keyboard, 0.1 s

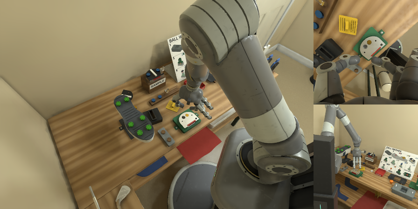R 162 741 516, 0 100 4, 96 1 -29, 29, tips 0 -27 158, 30 125 157, 0 25 161, -30 124 158. Base. Camera 875, 0 81 59, 100 0 0

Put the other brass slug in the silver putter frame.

> a14 r4 w8 i1 q9
